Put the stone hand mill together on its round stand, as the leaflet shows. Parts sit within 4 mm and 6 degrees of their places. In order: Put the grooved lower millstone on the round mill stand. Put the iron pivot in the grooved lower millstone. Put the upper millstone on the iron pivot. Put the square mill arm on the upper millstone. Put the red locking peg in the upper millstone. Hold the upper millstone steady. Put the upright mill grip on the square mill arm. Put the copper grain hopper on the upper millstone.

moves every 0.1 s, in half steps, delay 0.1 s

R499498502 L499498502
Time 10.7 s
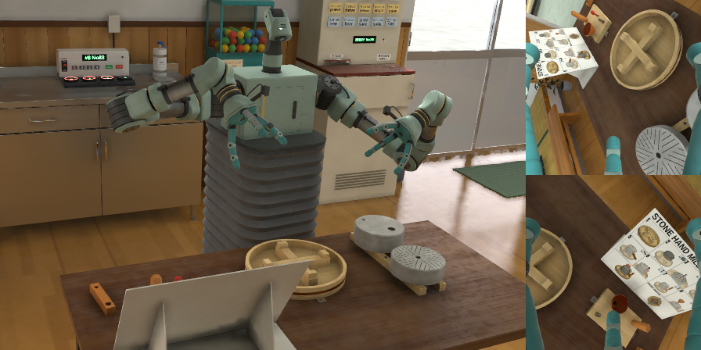C521 R504628654554564445429501430142t500418647i571541647m429541647e410622691 L594647715426555462482538591142t500582647i571459647m429459647e635669781

B501504499
B502516495
R503496505 B505531490
B508546485
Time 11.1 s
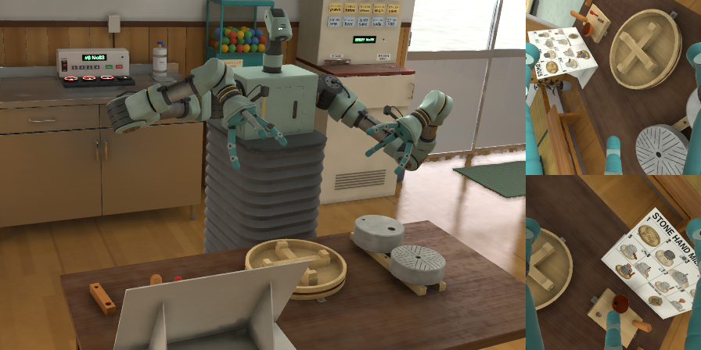C521 R506629655554564445428502431142t500418647i571541647m429541647e414622694 L596647715425556464483537591142t500582647i571459647m429459647e640669782

B510556482
B511562481
B510561481
B509556482
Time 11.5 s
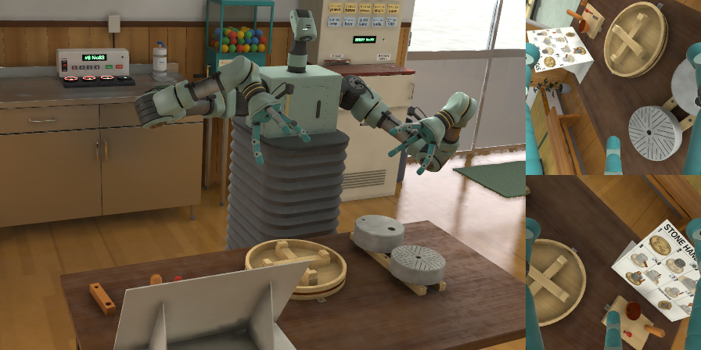C521 R524628664550564442424500435142t500418647i571541647m429541647e431622706 L617647719423555467487537592142t500582647i571459647m429459647e661669783

B508545485
L489494501 B506531490
B503515495
hold
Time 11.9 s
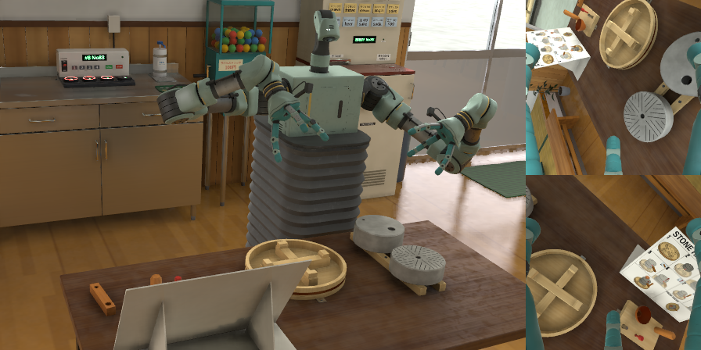C521 R533628669548564440422500437142t500418647i571541647m429541647e440622714 L627647721422555469490538592142t500582647i571459647m429459647e672669782

hold
hold
hold
hold
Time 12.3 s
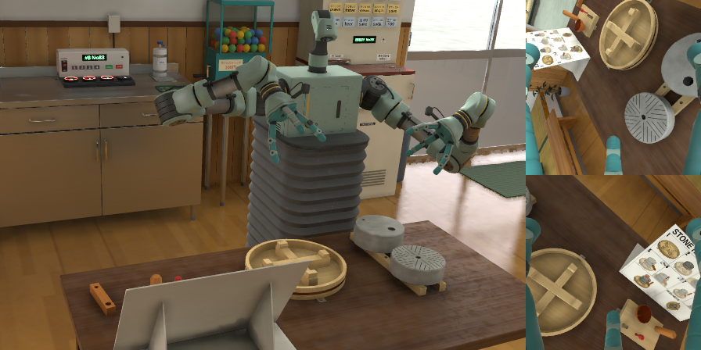C521 R530628668549564440422501437142t500418647i571541647m429541647e441622714 L625647720422555470491538592142t500582647i571459647m429459647e673669782

hold
hold
hold
hold
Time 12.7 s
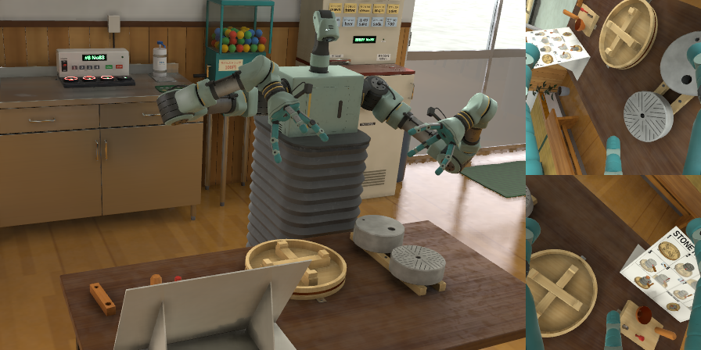C521 R532628668549564440422501437142t500418647i571541647m429541647e441622714 L627647720422555470491537592142t500582647i571459647m429459647e673669783

R505506503505502497500 L500502500497504497500
R520516502513504497500 L504506499491508494500
R540538503527508492500 L510516494482518490500
R559558503541512489500 L512524491471528483500
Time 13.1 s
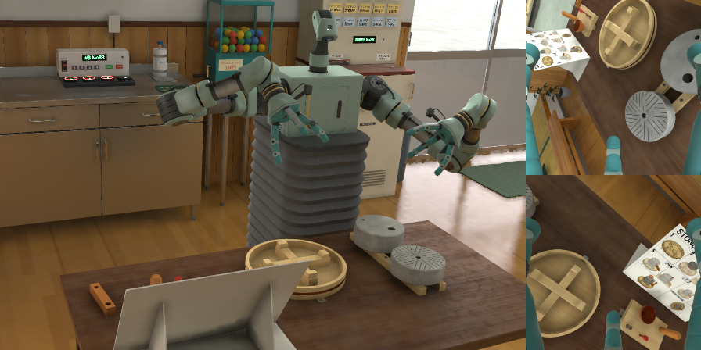C521 R534630668549566443421506439142t500418647i571541647m429541647e443622712 L627648720423556471495541591142t500582647i571459647m429459647e674668783

R575580503555518486500 L516534485462538479500
R587596503563524486500 L519542482457546474500
R596604503564528488500 L520546482453550473500
R600606504565530492500 L521546480453550471500
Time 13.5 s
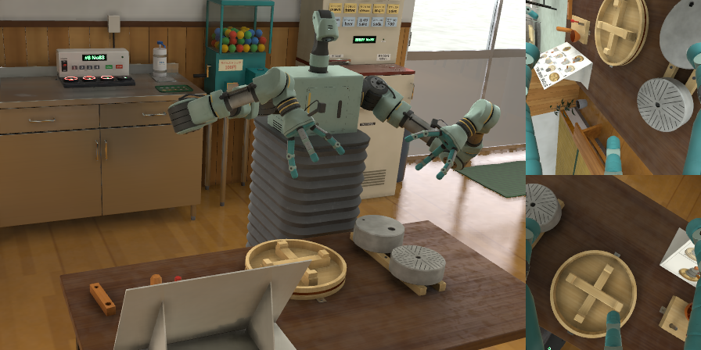C521 R547645669549578461416530454142t500418647i571541647m429541647e455627703 L629655717424560476522559578142t500582647i571459647m429459647e676665784

R600604504562532496500 L519546482453552471500
R599604506561536502500 L519544482453552471500
R599604506556538505500 L519546482453554473500
R599606506554540508500 L519546480453554473500
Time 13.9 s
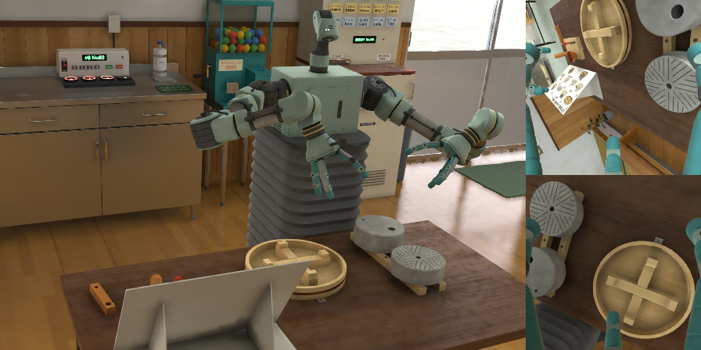C521 R563663670544588482410541484142t500418647i571541647m429541647e472634694 L633663714428566481551570549142t500582647i571459647m429459647e678661784

R600606504549542511500 L519546480453554473500
R600606504544544512500 L519546480455554473500
R599606506540544515500 L519546482457554474500
R597606506535546516500 L519546482457556472500
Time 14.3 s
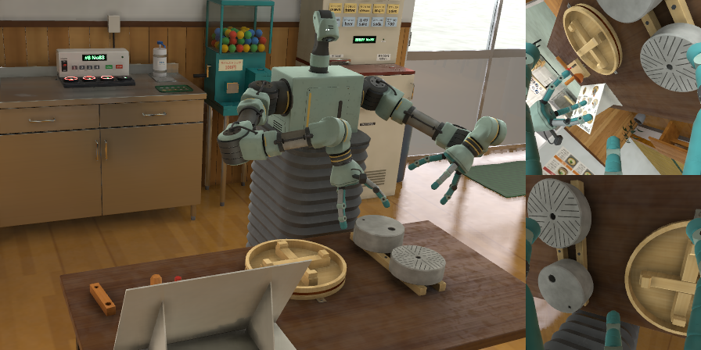C521 R579681671535594497408535517142t500418647i571541647m429541647e492642690 L636671710433572485571569512142t500582647i571459647m429459647e679657783

R597608506532546520500 L517546481457558472500
R597606506528546521500 L517546479459558472500
R591598506522544519500 L517546479461558473500
R581586506516540518500 L517544479461558473500
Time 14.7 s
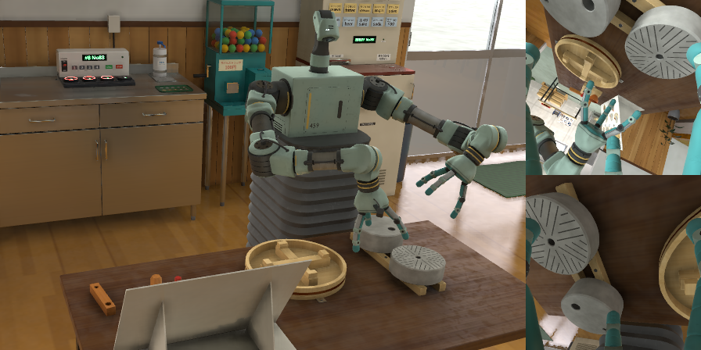C521 R593697672525597506412521542142t500418647i571541647m429541647e509648691 L639678707439578488578558478142t500582647i571459647m429459647e679655782

R558564505509530512500 L517542479461560473500
R540544505506520510500 L515540481463560471500
R520522502 L515536481465562472500e486488472
R508508502500506502500 L515534481467562472500
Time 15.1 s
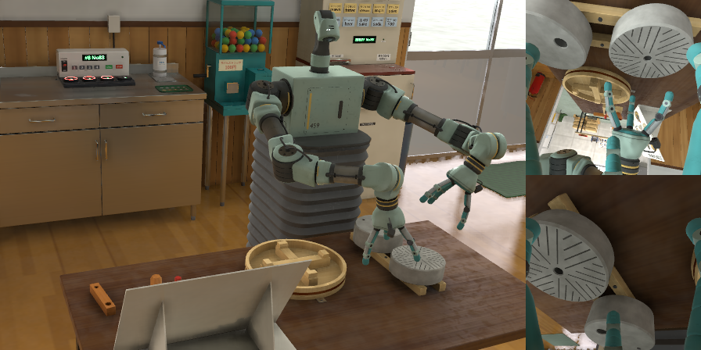C521 R603708672519598509419510558142t500418647i571541647m429541647e527652695 L643687703449586490570535438142t500582647i571459647m429459647e678651778

R500500502500502500500 L515536479470564471500
L515540479470564471500
L515544479472564469500
L517550481474564470500
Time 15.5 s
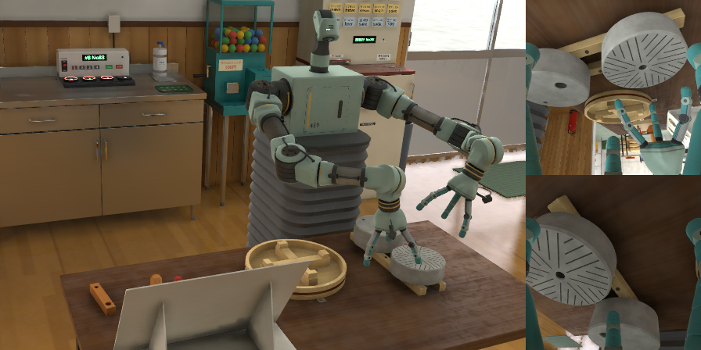C521 R604709672518598509419510558142t500418647i571541647m429541647e527652695 L646694700460591492546512412142t500582647i571459647m429459647e676649774

L515552479476564470500
L517554481478564470500
L514552483482560471500
L512546484483554474500
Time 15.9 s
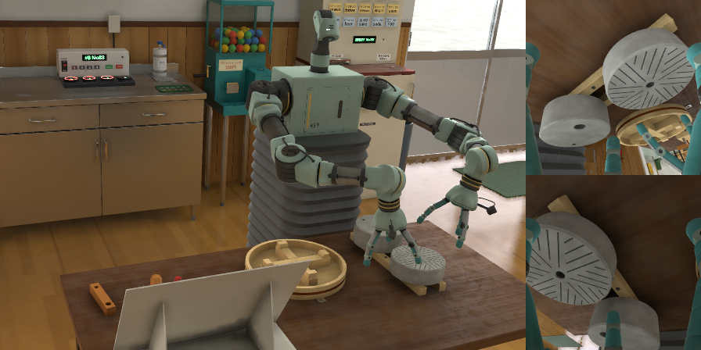C521 R604709672518598509419510558142t500418647i571541647m429541647e527652695 L650703696473596492513496401142t500582647i571459647m429459647e674649771

L509534488488542479500
L506522493491528486500
L502510498495516493500
L500504500
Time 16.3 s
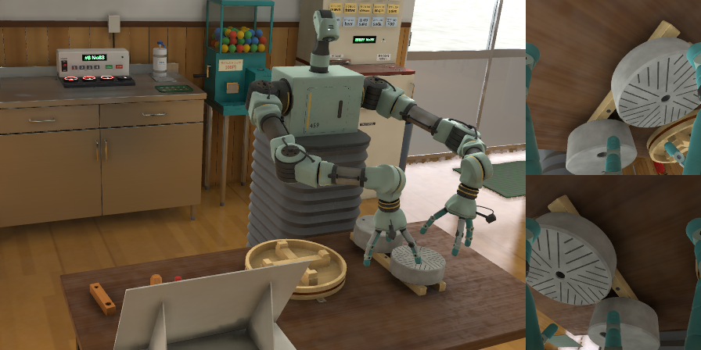C521 R604709672518598509419510558142t500418647i571541647m429541647e527652695 L652708694481598492492490401142t500582647i571459647m429459647e673649770

L498500502
hold
hold
hold
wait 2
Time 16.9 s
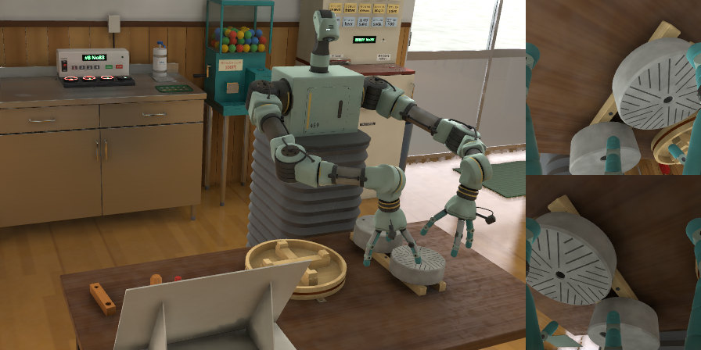C521 R604709672518598509419510558142t500418647i571541647m429541647e527652695 L652709694481598492491490401142t500582647i571459647m429459647e673649769

R497494503 L497494503
hold
L497494503
L497494503
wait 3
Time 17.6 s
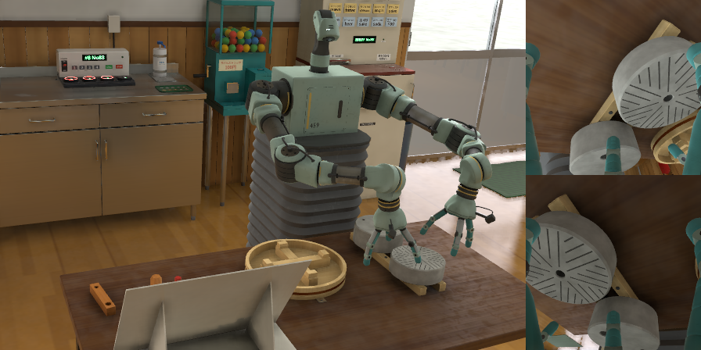C521 R604708672518598509419510558142t500418647i571541647m429541647e527652695 L651708694481598492491490401142t500582647i571459647m429459647e673649770

R498502502 L496504501
R498510502 L496510501
R498524502 L494526501
R496536501 L492538500500498498500
R497548503e509538516 L490550500
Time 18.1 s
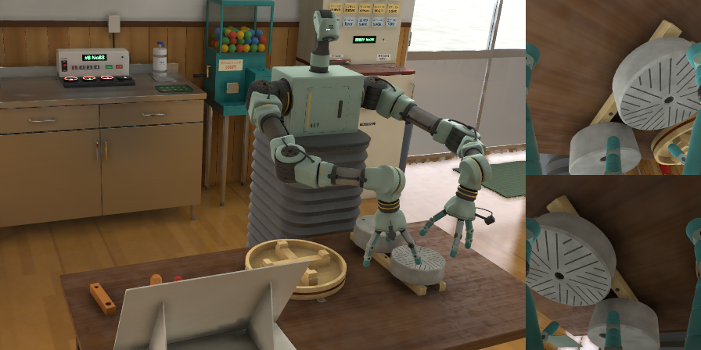C521 R604711672518598509419510558142t500418647i571541647m429541647e527654695 L651710694481598492491490401142t500582647i571459647m429459647e672651769

R499554504500500498500e511540517 L490556500
R503552505 L490552500
R507546506 L488546497
R514532509 L483532494
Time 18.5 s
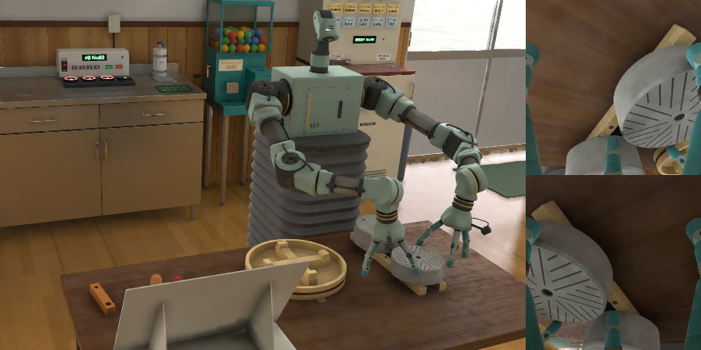C521 R604719672519598509420510559142t500418647i571541647m429541647e529659698 L650720694481598492492490401142t500582647i571459647m429459647e670656769

R520522513 L477522491
R528510512 L470510487
R531502515 L466502486
R531498515 L462498485
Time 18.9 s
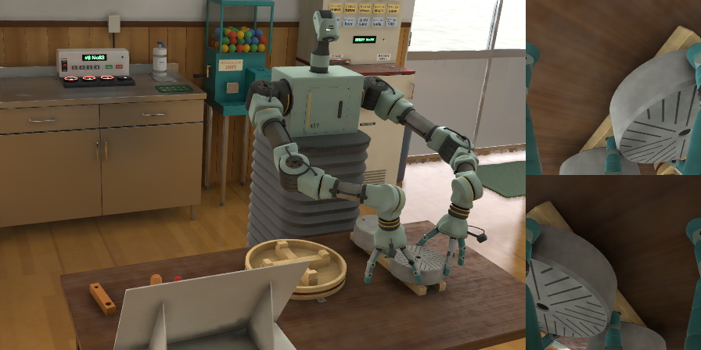C521 R607723674519598509420510559142t500418646i571541647m430543646e533661699 L647724692482598492492490401142t500582646i571459647m430457646e667658767

R533496518 L460498485
R530496519m498494501 L460496487m497507501
R529496519t500502501m497490502 L461496489t500497501m496511501
R526496520m495487502 Lm495515502
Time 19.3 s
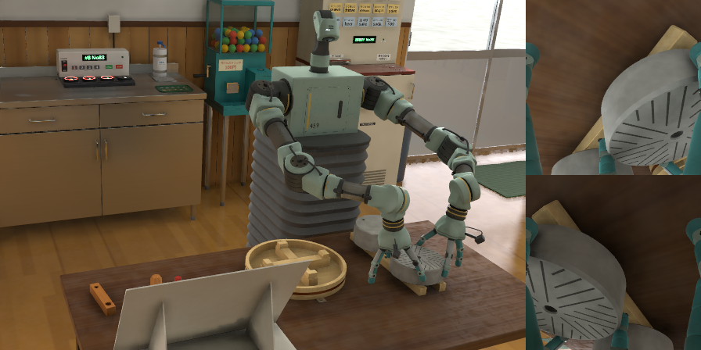C521 R610724674519598509420510559142t500416646i571541647m435554645e535660700 L645724691481598491494490401142t500584646i571459647m433447645e666658766

Rm494483502 Lt500496502m495517502
Rt500504502m493481503 Lm494519503
Rm492479503 Lt500495502m494520502
Rt500505502m492477503 Lm493522502
Rt500506502m492475503 Lt500494502m493523502
Rm492473503 L465496492t500493503m492524503
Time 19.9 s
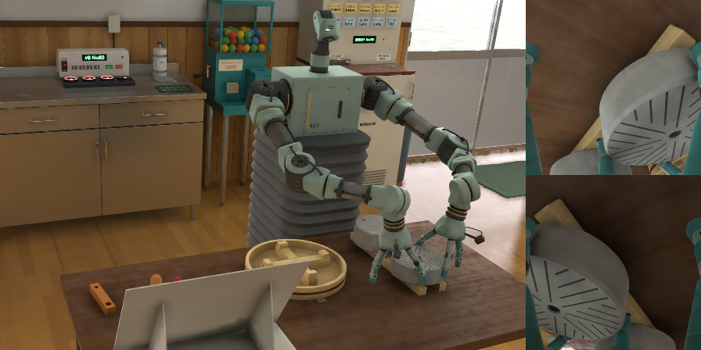C521 R610724674520598510420511559142t500415646i571541647m433555644e535660700 L645724691481598491494489401142t500585645i571459647m433448645e666658766

Rt500507502m492472503 L465496492m492526502
R522496519498500502500m492470503 L465496492500504498500t500492503m493527502
Rt500508503m492469502 Lm493529502
Rt500509503m492468502 Lt500491503m492530502
R522492519t500509504m491466502 L465494492t500490504m492530502
R522490519t500510504m490465502 L463490492m493532502
R522484519m490464501 L463484492t500489504m493533502
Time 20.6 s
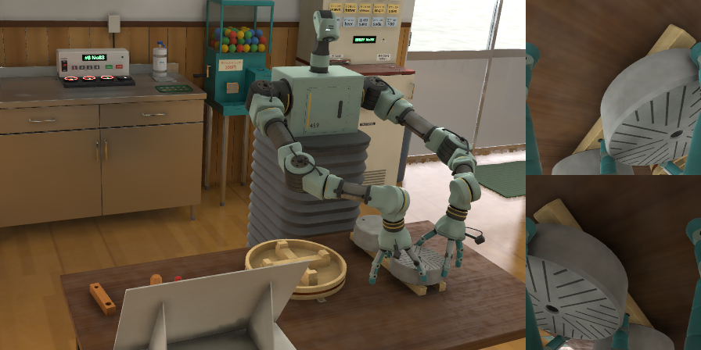C521 R610724674520597510420511559142t500415645i571541647m433553645e535661700 L645724691481598491493489401142t500585645i571459647m431450645e666658766

R522474519t500511504m490462501 L463476492m493534502
R518462519t500512504m489460501 L461462491t500488505m492536502
R512446519 L453448491m492537501
R499432520t500512505 L442432493t500487505m491538501
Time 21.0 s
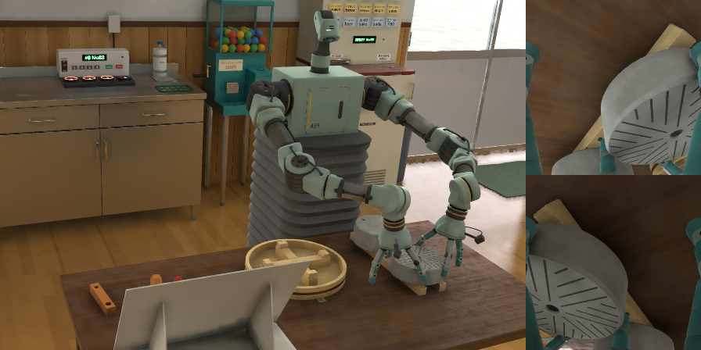C521 R609722673518598509420510559142t500416646i571541647m434553645e534659699 L645722690482598492493490401142t500585646i571459647m432450645e667657766

R487422522t500513505 L427424496t500486505m491540500e484476472
R470424522 L411426496t500485505m490541500
R452432520m489459501 L395432493t500485505
R436442518t500514504 L381444491t500484505
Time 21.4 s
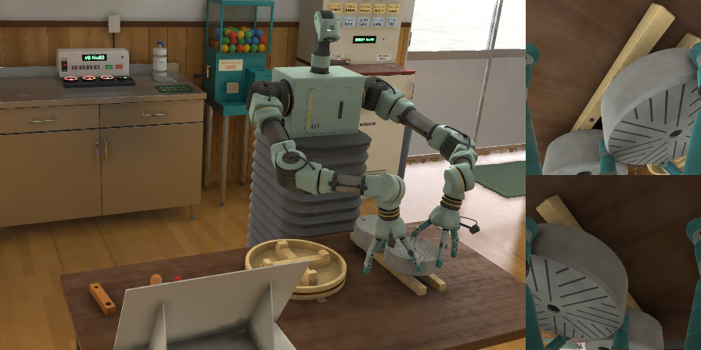C521 R602714674519598508420510559142t500416646i571541647m435554645e525656695 L638714691482598491493490401142t500584646i571459647m433449645e667654764

R424454518e425494485 L371454491m490542500
R418462518t500514504m489458501 L364464494t500484505m490543500
R414470517 L360470495m491543501
R412476517t500514504m490458501 L360476495
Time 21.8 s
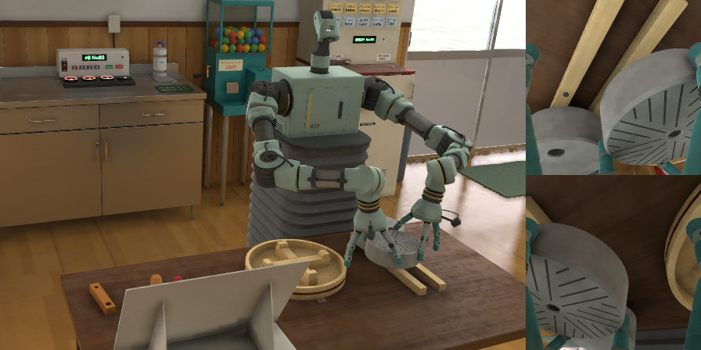C521 R586710674519598509420510559142t500417646i571541647m435554645e508656693 L621711690482598491493490401142t500583646i571459647m434448645e662654760

R410478517 L360480495t500484505
R410480517t500515505 L362480495m490544501
R410480517m490458502 L361482497m491545501e418508446
R410480517 L363480498
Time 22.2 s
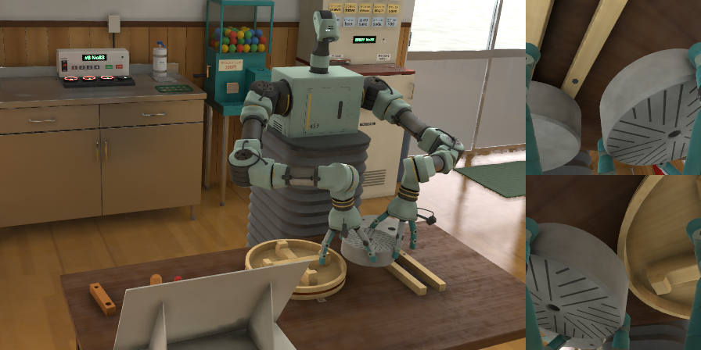C521 R568710673519598509420510560142t500417646i571541647m435553645e490656694 L603711690482598492493490401142t500583646i571459647m434447645e654656754

R410482517 L363482498t500484505
R411482515m491457502 L365480498
R413482515t500516505 L366482496t500483505
R413482515 L367480497m492545501
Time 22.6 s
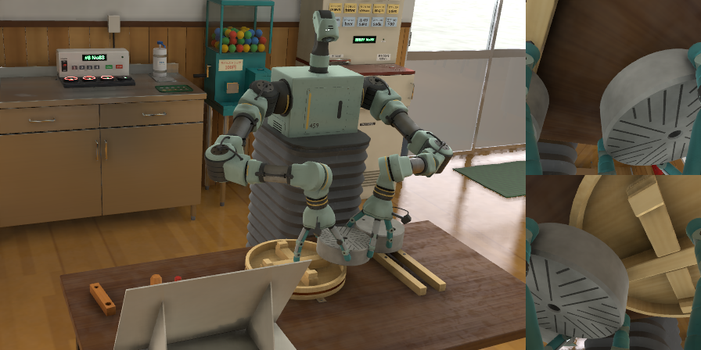C521 R550710673519598509420510560142t500417646i571541647m434554645e474654698 L585711690482598492492490401142t500583646i571459647m434448645e643658748

R411482515m492456502 L367480497
R414482515 L369480499
R419482514e436488531 L375480498
R431482515m493456503 L387480499
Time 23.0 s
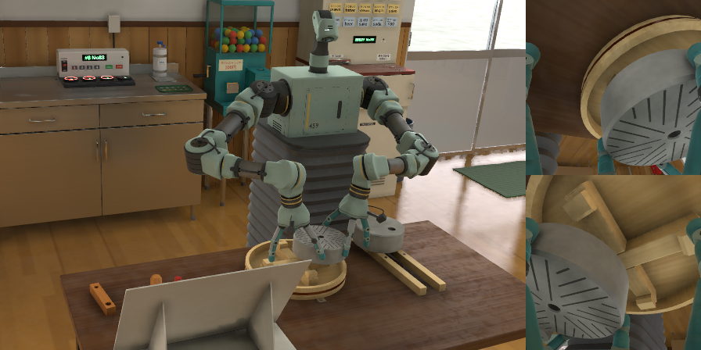C521 R532710673519598509421510560142t500417646i571541647m435554645e460652704 L568711689482598492492490401142t500582646i571459647m435448645e630658742

R445482514t500517505 L404480499m491546501e418480471
R464482514 L422480499t500483505
R483482513 L441480499
R499482514m494455503 L457480499
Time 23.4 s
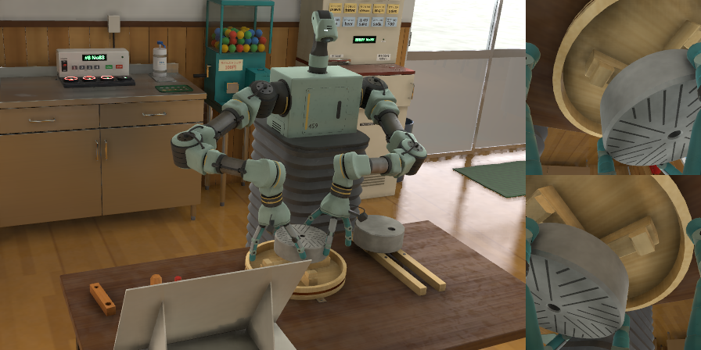C521 R521710673519598509421510560142t500417646i571541647m434554645e452650708 L557711689482598492492490401142t500582646i571459647m435448645e622657740

Lm492546501
Rm495454503
Rt500518505
hold
Lt500482505
Rm495454503
L480482499
R522484513m496454503
R522486513t500519505m496454502 L480482499500502500500
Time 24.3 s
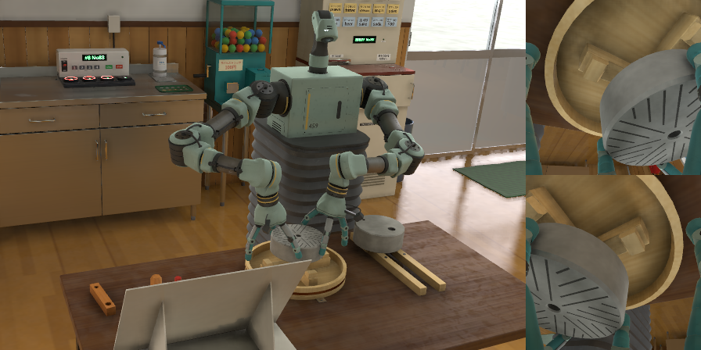C521 R520710673518598509421510560142t500417646i571541647m435554645e451650709 L555711689482598492492490401142t500582647i571459647m435448645e621657739

R522488513499496496500 L480484499
R522492513m495454502 L480486499
R522494513 L480490499
R524500514t500519505 L480496499498502500500
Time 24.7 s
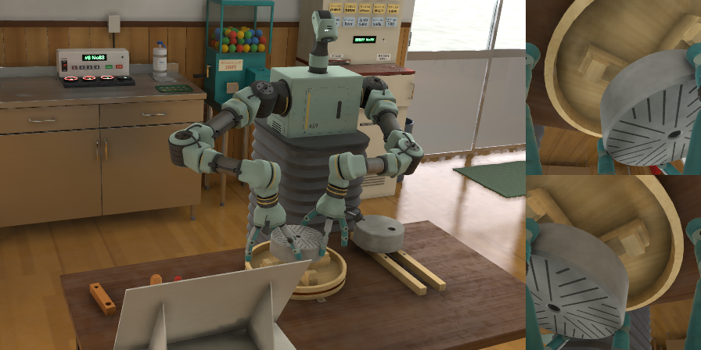C521 R519712673519598509421510560142t500417646i571541647m436553645e451650709 L555712689483598492492491401142t500582647i571459647m435448645e620657739

R524502514m495454503 L482500500
R523506516 L482502500
R523506516 L480504499
R521506515t500519505 L480504499m493546501
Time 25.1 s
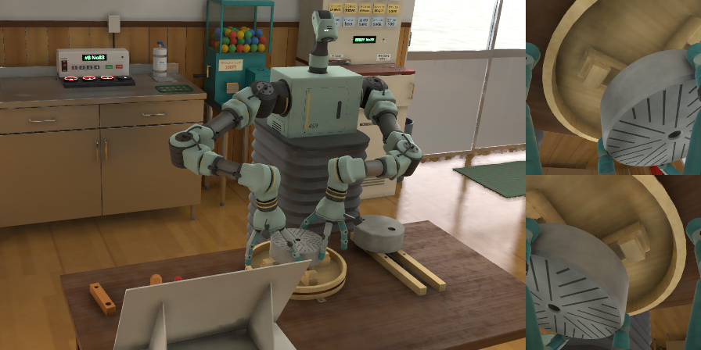C521 R520715673519598508420510560142t500418646i571541647m435553645e451652709 L555715689483598492492490401142t500582647i571459647m435448645e620658740

R521506515 L480504499
R521506515 L482504500
R519506515 L481504502
R515504514t500520505 L485500505t500483505
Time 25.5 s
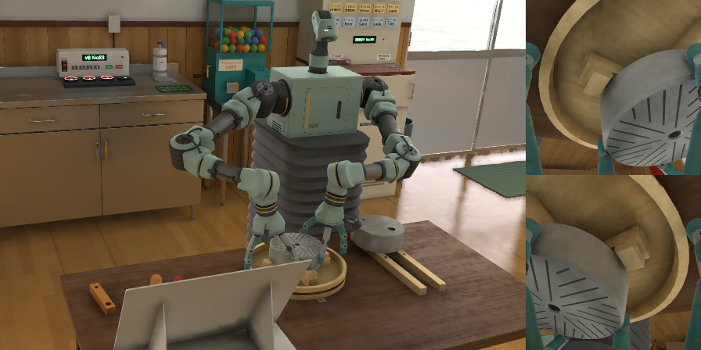C521 R519719673519598509420510560142t500418646i571541647m435553645e451653710 L555719689483598492492490401142t500582647i571459647m435448645e619661741

R508498512 L490496508m493546502
R500498510m496454504 L495496513m493546502
R490498508 L502496517
R481496504t500522506 L508494518
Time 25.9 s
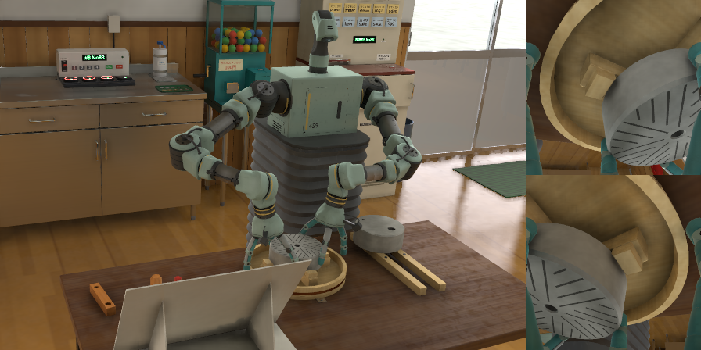C521 R518719673520598509420511559142t500416645i571541647m430547645e450653710 L556719690482598491491489401142t500583646i571459647m430455646e621661741

R477496501m502459503 L510494519
R480496498t500522506m504462502 L511494515m501535501
R482496496m506465502 L511492513m503533501
R488494497m508468502 L510492509m505529501
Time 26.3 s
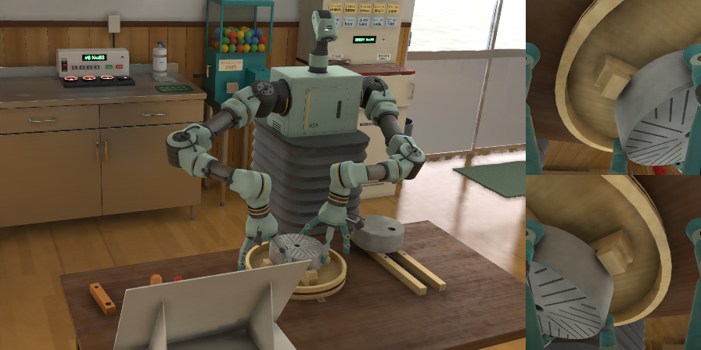C521 R513720673520598508419512558142t500426649i571541647m421530645e448652712 L558720693483598491491489401142t500577649i571459647m421470646e624662742

R494494499t500511503m511473503 L507492506t500489503m508525502
Rt500506502m513477503 L503492503502498502500t500491502m510521502
Rt500503501m515480503 L502492500t500494501m511518503
Rt500501500m516483504 Lt500496500m512516503
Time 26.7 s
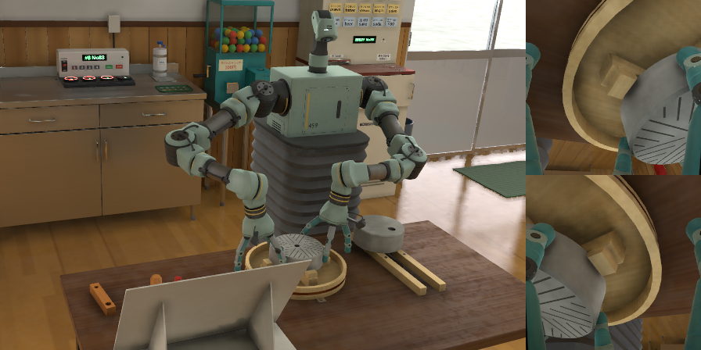C521 R512720673520598508419511558141t500429651i571541647m421525646e447652713 L559719694483598491490490401142t500574649i571459647m421475646e625662742

Rt500499499m516485504 Lt500498500m512513503
Rt500497499m515487504 Lt500499500m512511504
Rt500496499m515489504 Lt500501500m512509504
R507490497t500494498m514491504 L500490498t500502500m512507504
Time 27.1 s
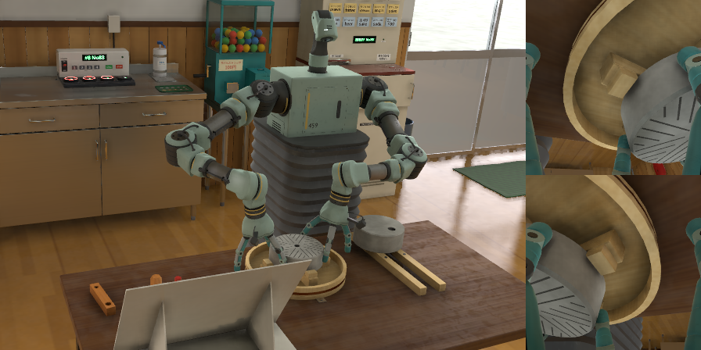C521 R512720673520598509419511558139t500426649i571541647m427525647e447652712 L559719694483598492491491401141t500575649i571459647m425474647e625662742

R507484497t500494498m512493503 L502484498t500503499m511506503
R504470499t500494498m507496502 L502470498t500504499m509504503
R504452499m504498501 L502454498t500504499m505502502
R500440500496504499500m501500500 L510440500498500500500t500504499m502499501
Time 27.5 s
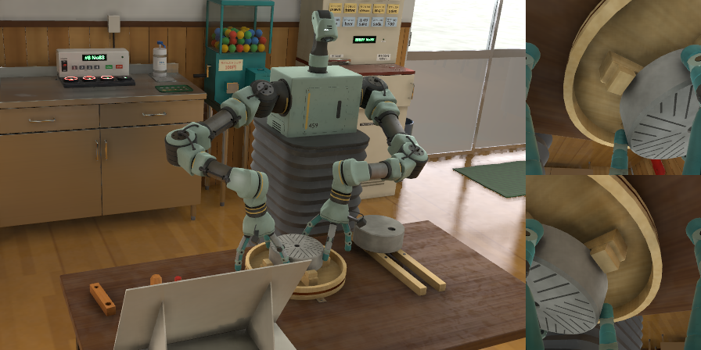C521 R512717672520598509419511558138t500419647i571541647m436526650e447651712 L559716694483598492491490401139t500579648i571459647m435473650e625660742

R495436497490506500500m498502499 L523432505495500497500t500503499m498498499
R485446495481508502500t500509500i493496500m503506497 L544436512491502494500m497496498
R476462488471512502500t500512500i490494500m506505497 L567446519488504489500m496490497
R467482484464514504500t500512499i490494499m506504497 L589458522485506486500m496489497e576470519
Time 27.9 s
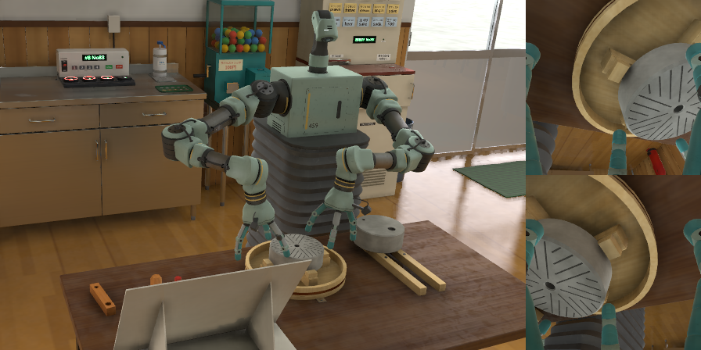C521 R511708671520598500421516559127t500427647i564537647m440532648e443646714 L565706695485598488490486401142t500582647i571459647m433468649e632653741

R461494481458516505500t500509499i491495499m507499498 L603466525481508483500m497491498
R460500479460514505500t500507499i490495499m509496499 L609472527479508483500
R460502477462512506500t500506500i489494500m510495500 L613474528480508481500
R462502477468512505500t500506500i489493500m511494500 L613474528480508481500m499499500
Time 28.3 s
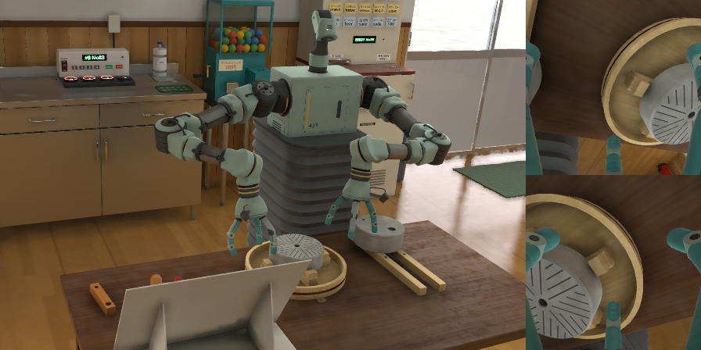C521 R504708666516596477426527561105t500437646i552530646m450529646e437644720 L582702698494597478484477404142t500582647i571459647m430460647e646648747

R460504477474512506500t500507500i489493500m511494500 L613474528480508481500
R458504476478510507500t500508500i489494500m510494500 L613474528478508481500
R458504476482510508500t500508500i489494500m510494500 L613476528478508481500e584454556
R459504474486508509500t500508500i489494500m510494500 L613474528480508481500e582454562
